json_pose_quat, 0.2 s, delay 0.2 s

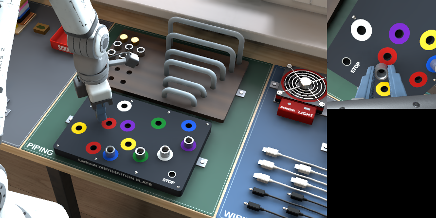R 472 -39 47, 1 0 -100, -81 -59 0, 21. Camera -251 -409 939, 64 19 -74, 27 -96 -1
{"arm": {"position": [0.472, -0.039, 0.047], "rotation": [0.001, -0.892, 0.452, -0.004], "gripper": 0.021}}

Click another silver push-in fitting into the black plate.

{"arm": {"position": [0.398, -0.049, 0.047], "rotation": [-0.001, -0.892, 0.452, -0.003], "gripper": 0.000}}
